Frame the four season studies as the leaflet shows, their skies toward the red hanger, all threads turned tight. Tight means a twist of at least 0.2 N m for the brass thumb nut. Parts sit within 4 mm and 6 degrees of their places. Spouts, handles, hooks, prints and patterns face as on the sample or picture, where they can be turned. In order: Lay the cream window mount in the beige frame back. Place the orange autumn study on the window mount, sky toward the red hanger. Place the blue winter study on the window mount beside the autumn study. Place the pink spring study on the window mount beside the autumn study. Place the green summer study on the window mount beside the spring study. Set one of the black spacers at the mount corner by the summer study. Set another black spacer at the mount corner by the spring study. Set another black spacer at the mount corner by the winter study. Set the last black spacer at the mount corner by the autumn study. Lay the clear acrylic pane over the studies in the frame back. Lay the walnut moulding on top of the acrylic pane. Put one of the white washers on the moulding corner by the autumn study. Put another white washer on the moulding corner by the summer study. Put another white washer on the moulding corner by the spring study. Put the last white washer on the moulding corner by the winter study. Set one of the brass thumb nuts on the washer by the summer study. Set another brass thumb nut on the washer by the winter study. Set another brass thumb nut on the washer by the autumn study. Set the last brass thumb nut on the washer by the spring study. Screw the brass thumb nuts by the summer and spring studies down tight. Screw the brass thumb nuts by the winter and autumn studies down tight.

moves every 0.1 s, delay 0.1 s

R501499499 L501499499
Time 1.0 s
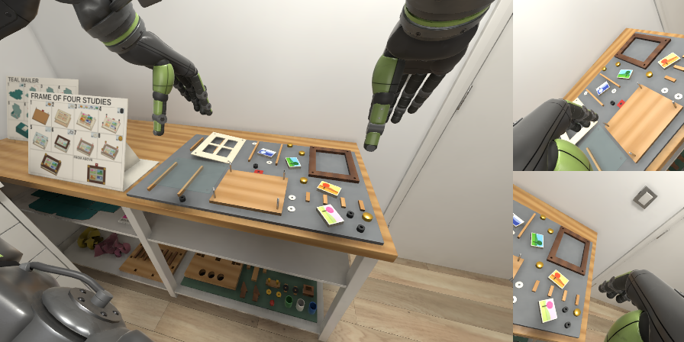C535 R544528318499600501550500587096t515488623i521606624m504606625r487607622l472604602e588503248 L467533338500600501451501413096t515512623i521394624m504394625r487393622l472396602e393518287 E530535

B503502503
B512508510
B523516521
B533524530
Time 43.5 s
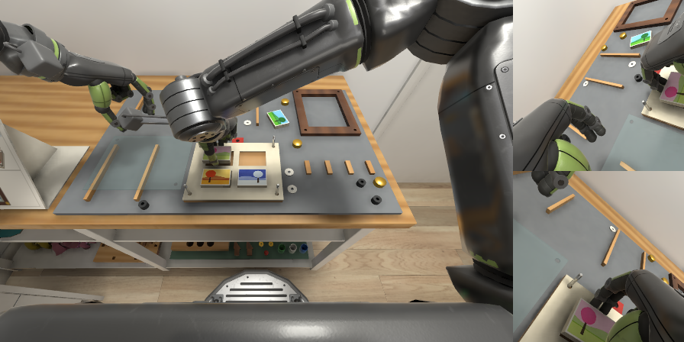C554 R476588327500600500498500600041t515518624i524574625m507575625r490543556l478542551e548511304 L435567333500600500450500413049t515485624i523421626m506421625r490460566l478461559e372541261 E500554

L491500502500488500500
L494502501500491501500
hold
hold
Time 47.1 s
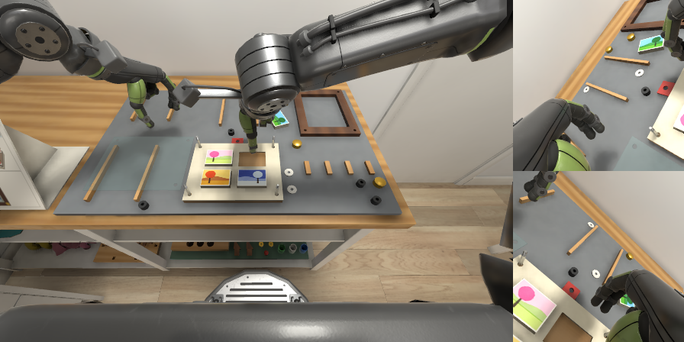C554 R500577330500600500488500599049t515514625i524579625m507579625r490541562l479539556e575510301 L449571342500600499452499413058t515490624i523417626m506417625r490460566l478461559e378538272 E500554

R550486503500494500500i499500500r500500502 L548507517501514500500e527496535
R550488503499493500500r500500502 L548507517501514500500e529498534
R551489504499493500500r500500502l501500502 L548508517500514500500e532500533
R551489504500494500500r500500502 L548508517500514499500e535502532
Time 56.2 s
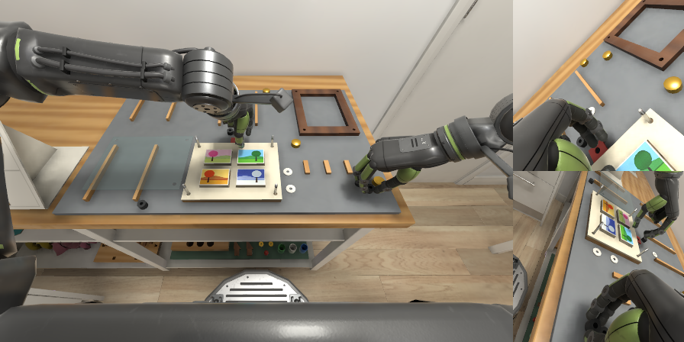C554 R560587305500600500406500534010t515534625i524558625m506559625r490540561l479539554e634547246 L491584338499600500480500402030t516475624i523430625m506430625r490460565l479461559e410527302 E500554

R459487528501510499500t501512497l500501498 L482501529501517499500t500497500l500500499
R458489527501511500500t501513496i499495499m500493498r500501498 L484503526501515499500t500493499i500504499m500504499r500500497l500500498e487509494
R457490528501511501500t501514495i499494498m500493497r499501498l500501499 L487503520501512500500t500499500i500501500m500501500r499500500l501500500
R457491528501511500500l500501499e469471544 L491503513501509500500t500502500i500499500r500500501l500500501
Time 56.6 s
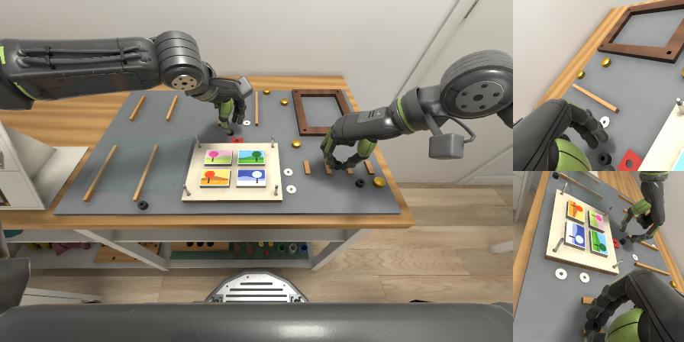C554 R543582316501600500412501548010t515534625i524558625m506560625r490541558l479540552e627535266 L484585351500600500456500410025t515473624i523432625m506432625r490460565l479461559e403532298 E500554

R457493528500511500500t501513496r499501499e465472541 L495502505t500504501r500500502
R458494528501511500500r500501499l500501499e463476537 Lt500503501
R460496526501510500500e462482534 L500499498500500500500
R464497524501509500500e464486529
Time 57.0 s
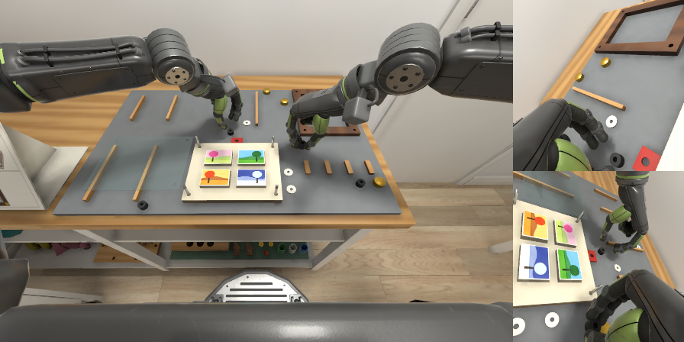C554 R526579327500600499420501559009t515534624i524558625m507560626r490542556l478541551e612523283 L481587354500600500449500414027t515474624i523432625m506432625r490460566l478461560e401534297 E500554

R473501518501507500500e471491521 L500499499
R481504512501505500500
R491503505
R498500501500501501500
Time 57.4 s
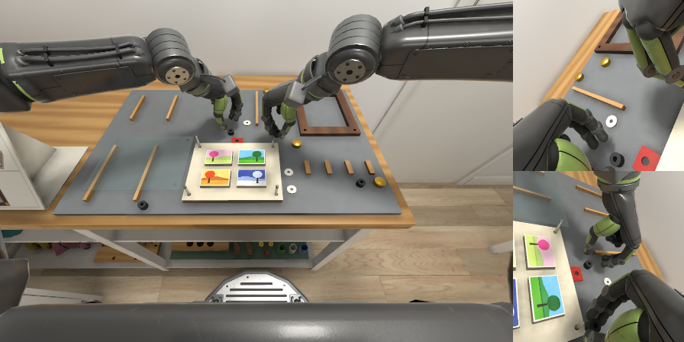C554 R513579336501600500427501568009t515534624i524557625m507560626r490543556l478542551e600519293 L481587354500600500449500414028t515475625i524432625m506432625r490460566l478461560e401534297 E500554

hold
hold
R500499499501500500500
hold
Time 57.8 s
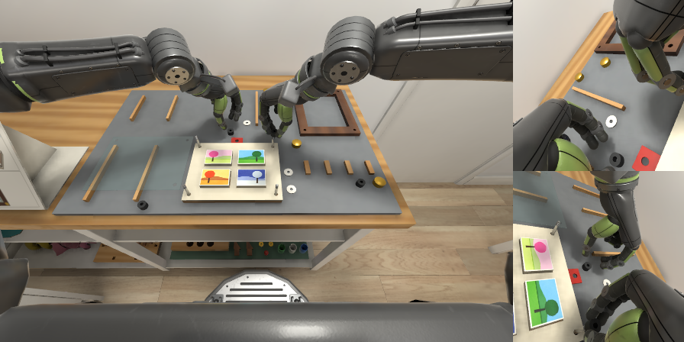C554 R511579337500600499428500570009t515534624i524557625m507560626r490543556l478542551e599519294 L481586354500600500449500414028t515475625i524432625m506432625r490460566l478461560e401534297 E500554

Rt502514496r500501500 L501499498
L502499498
hold
hold
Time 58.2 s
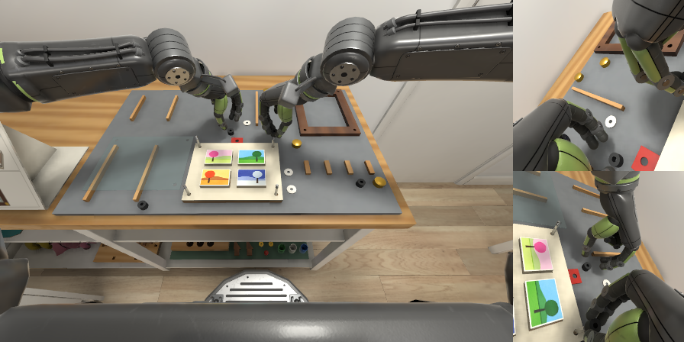C554 R511579337500600500428500570009t515534625i524558625m507560626r490543556l478542551e599519294 L482586354500600500449500414028t515475625i523432625m506432625r490460566l478461560e401534298 E500554

hold
R499499499 L499508499
R499500499 L499516499
R499501499 L499518499
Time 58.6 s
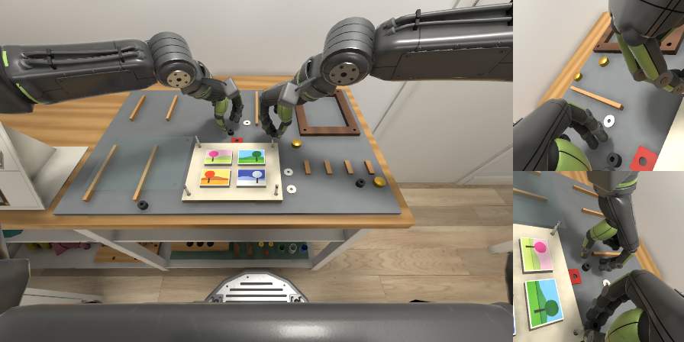C554 R511579337500600500428500570009t515534625i524558625m507560626r490543556l478542551e599519294 L481589354500600500449500414028t515475625i524432625m506432625r490460566l478461560e401534298 E500554

R499502499 L500514499t500494500i500504500m500504500
R500504499 L500508499
R500506499 L500503499t500494500i500504500m500504500
R500508499 Lt500495500i500504500m500504500
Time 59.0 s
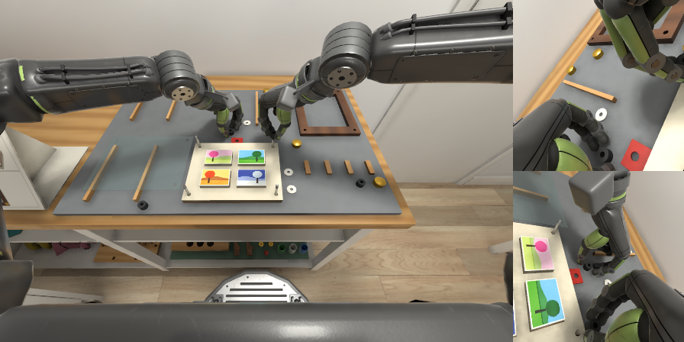C554 R511581337500600500428500570009t515534625i524558625m507560626r490543556l478542551e599519294 L481594354500600500449500414021t515471625i524434625m506435625r490460566l478461560e401537298 E500554

R500510498 Lt500495500i500504500m500504500
R500512498 Lt500495500i500504500m500504500
R500513499 Lt500495500i500504500m500504500
R500512499 Lt500499499i500501500m501500500
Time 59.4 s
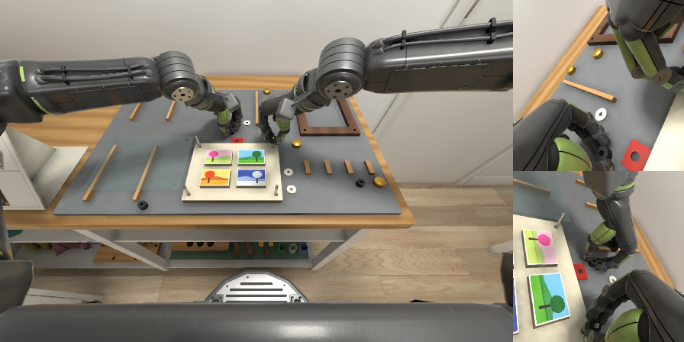C554 R511585337500600500428500570009t515534625i524558625m507560625r490543556l478542551e599521295 L481594354500600500449500414012t515466625i524438625m506439625r490460566l478461560e401538298 E500554

R500509498 Lt500494498i500502499m500502499r500500499l501500499
R500505499 Lt501489496i499504498m500504498r500500497l501500497
R500502499t502511497i499496499m499494498 L500498498t501486495i499506498m499506497
R500501499t501504499i500499499m500498499 L500492498t501488496r500500497
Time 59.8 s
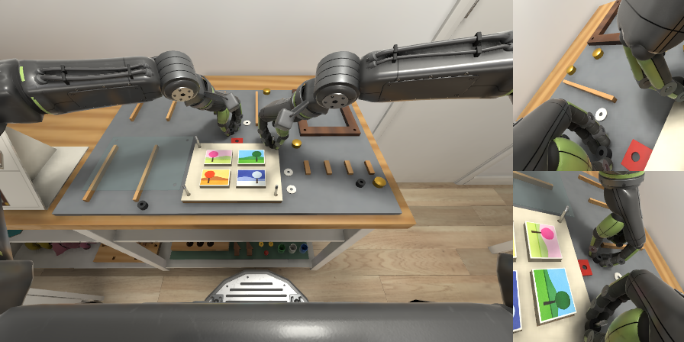C554 R511590337500600500428500570009t515534625i524558625m507560625r490543556l478542551e598523296 L481594354500600500449500414010t516464624i524439625m506440625r490460564l479461558e401538298 E500554

R500499499t500499500i500501500m500501500 L498484497m500506497r500500497l500500498
R500493499500499500500t500497500i500503500m500503500 L492477492l501500498
R501484499t500499500i499500500m500501500e501491496 L485474486r500500497l501499498e486487486
R504473497500496500500t500498500i500502500m500502500 L477475479500499500500r500500497l500499498
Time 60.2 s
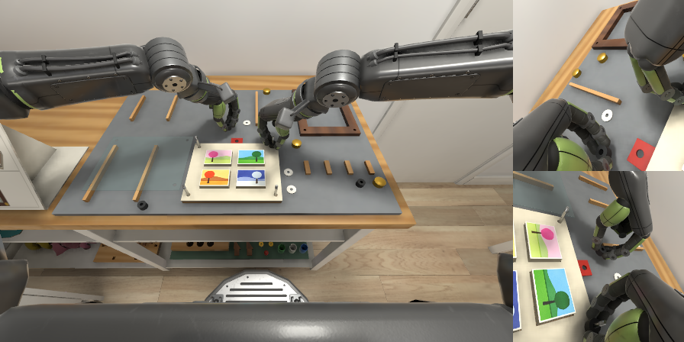C554 R511588337500600500428500569014t516532625i524560625m507562626r490543556l478542551e598523296 L479588352500600500449500414009t516463624i524439625m506440625r490460561l479461555e399535296 E500554

R509466494500493500500t500493500i500508500m500507500r500499502l500499501 L472478474
R522466488500491500500i500508500r500500504l501497503 L472483473499499500500t500489497r500499497l500500498
R534470482500490500500i500507500r500499505l501498505 L474488476
R542482478499489500500i500502500r500497505 L481494482l500499498
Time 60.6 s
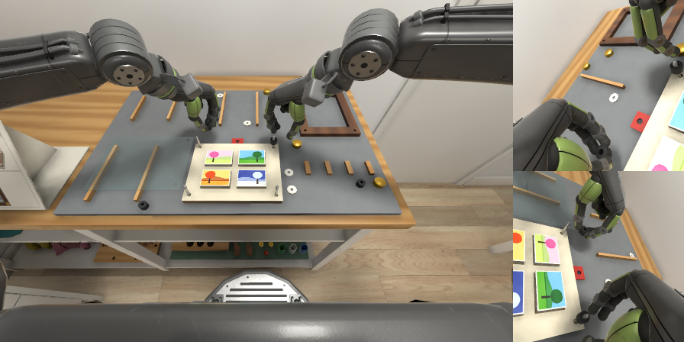C554 R518575334500600500421500561027t515526625i524567625m507568626r490543559l478540553e605521290 L468580342500600500450500413009t516463624i524439625m506440625r491459558l479460553e389532286 E500554

R546493476499489500500r500497504l500500502e537518465 L487498487
R547503475499489500500r500498503l500500503e536522462 L493500493r499499499
R546508474499489500500r500500502e533526461
R545513475499489500500r500500502l500500503e528527461
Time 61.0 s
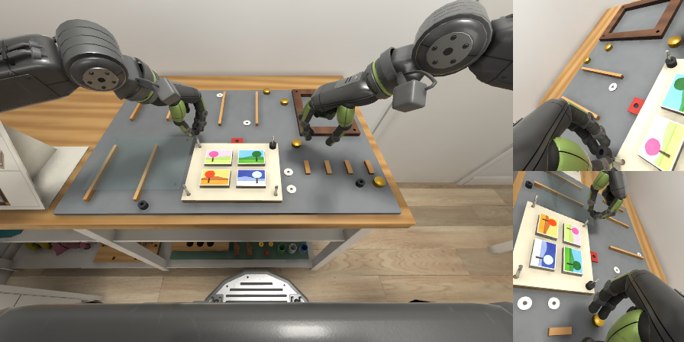C554 R537573324500600500412500548029t515525625i524568625m507569626r490540564l478539557e620528276 L462579337500600500450500413009t516463624i524439625m506440625r490459557l478459552e383534280 E500554

R544517476499489500500r500500502 Lt499489496r500498499
R541519477500489500500 L500499499500499500500
R536519480500490500500
R527517484499492499500l501500501
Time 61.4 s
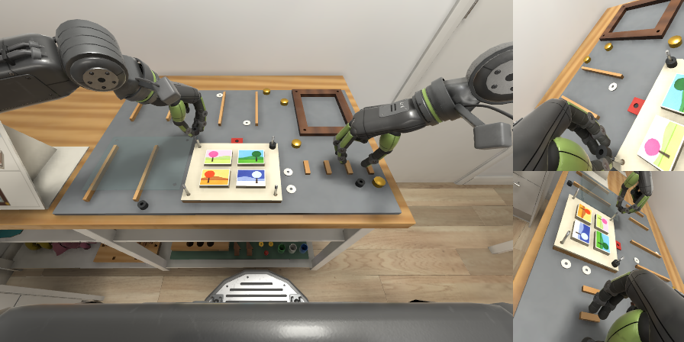C554 R555581315499600500406499533029t515525625i524568625m507569626r490540566l478539559e631540259 L462579337500600500451500413009t516463624i524439625m506440625r490457556l478459551e383534280 E500554

R517514490499495499500
R507508496
R502503498500499500500
hold
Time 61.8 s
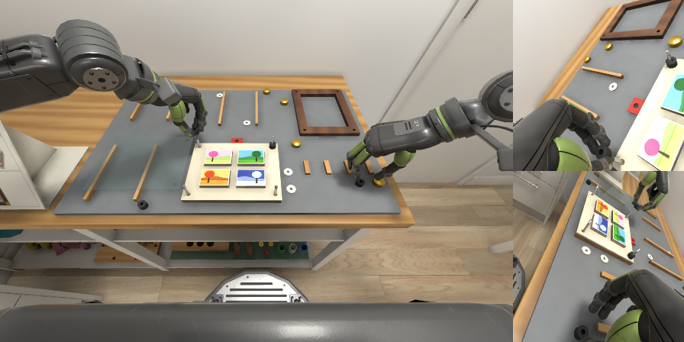C554 R561586311500600500404500527029t515525625i524568625m507569626r490540566l479539560e633545251 L463579337500600500451500413009t516463624i524439625m506440625r490457556l478459551e383534280 E500554

hold
R500508500 L499501499
R501517501 L498503499
R501519500 L498504499
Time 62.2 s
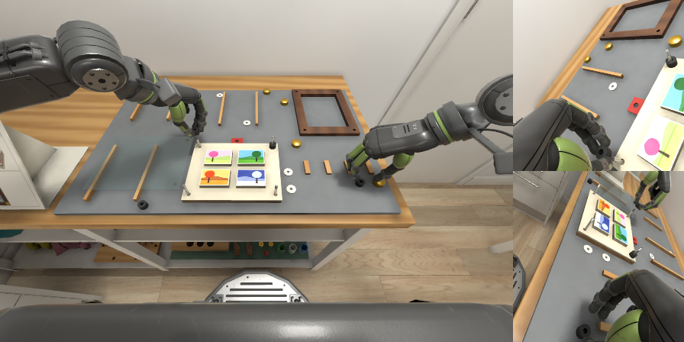C554 R562589311500600500404500527029t515525625i524568625m507569626r490540566l479539560e633545251 L462579337500600500451500413009t516463624i524439625m506440625r490457556l478459551e383534280 E500554

R500515500t500507500i500495500m500494500 L499503499
R499508499
R500503499i500495500m500494500 L500501499
Rt500506500i500495500m500494500 L500503499
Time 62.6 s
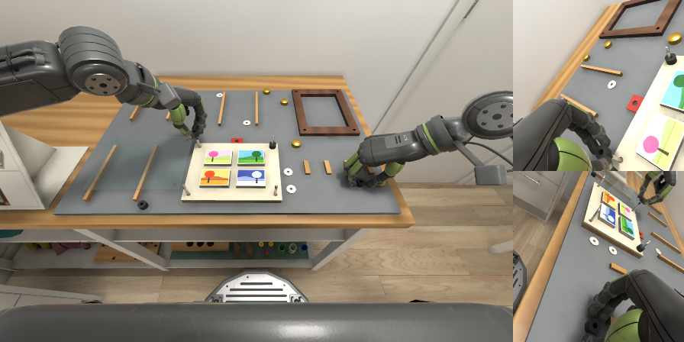C554 R562594311500600500404500527019t515530625i524564625m507564626r490540566l479539560e633546250 L462581337500600500451500413009t515463624i524439625m506440625r490457556l478459551e383534280 E500554

Rt499505500i500495500m500494500 L500505499
R499499500t499506500i500495500m500494500 L499508499
Rt499500499i500495500m500499499 L499510499
Ri500494500 L499512500e499503500
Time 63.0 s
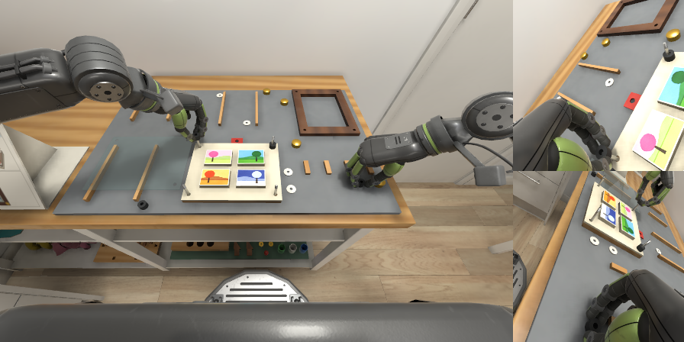C554 R562594311500600500404500527012t515533626i524559626m507560627r490540566l479539560e633547250 L462584337500600500451500413009t515463624i524439625m506440625r490457556l478459551e382535280 E500554

Rt500508498i499499499m499495498 L500514500e500502501
Rt501514497i499498499m499493498r500501498l500500498 L500515499
R499498500t502515497m499493498r500500497 L500510499
R497492499500498500500i499496498m500493497l501500497 L499505499
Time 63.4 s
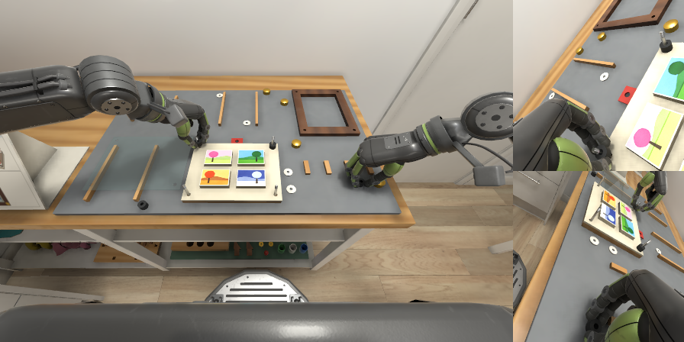C554 R562595311500600500404500527010t515534625i524558626m506560626r490540565l479539559e633547250 L462589337500600500451500413009t515464624i524440625m506440625r490457556l478459551e382537280 E500554

R494485498500496500500m500492497r500500497l501500497 L499502500t501492498i499504499m500505499
R483481496500493500500t500511496m500491496r500500497 Lt500497499i500501499m500502499
R471479495500491500500r500500497l500500498 Lt500501500i500499500m500499500
R462481493500488499500r500500497l500500498e489479531 L500494499500501500500t500503500i500497500m500496500
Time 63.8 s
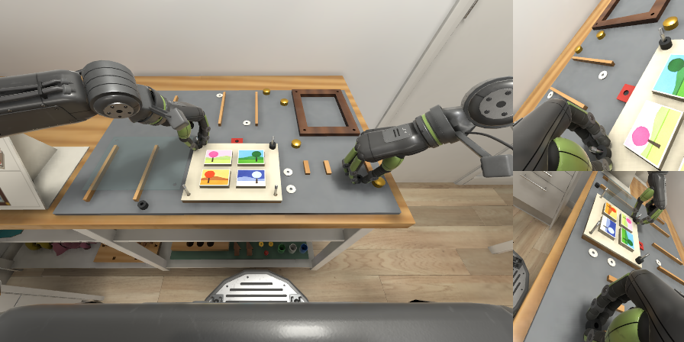C554 R557588310500600500402500520009t516535625i524557625m506560626r490540561l479539556e632545253 L462591337500600500451500413010t515464624i524439625m506440625r490457556l478459551e382538280 E500554

R457483492500487500500 L499486499500502500500t500500499i500499500m500499500
R454485491500486500500t499511497r500501497l500501498 L498476497500506500500t500502500i500498500m500498500
R453488491500486500500 L496470493500511500500t500508500i500494500m500494500r500501502l500501502
R453489491500486501500t499513496i499496499l500501498 L490468484500515500500i500493500m500493500r500504503l500501504
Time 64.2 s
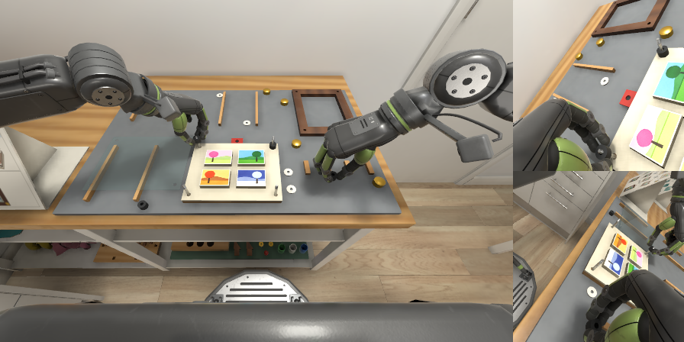C554 R538582307501600500400501500009t516535625i524557625m506560626r491540558l479540553e626536268 L462584336500600500445500416015t515466624i524436625m506436625r490457556l478459551e382536279 E500554

R454491491500487501500t499512497i499497500r499501499e469482538 L485471475500517499500m500494500r500501505l500501503
R457493491500488500500r499501499l500501499e469483534 L480481467500518499500t500503500i500499500m500499500r500501503l501501505
R461495492500489500500i499496499l500501499e469488531 L477491462500518500500r500499505
R470499494500491501500t500512496r500501499e475495524 L477501460500518500500r500501505l501501504
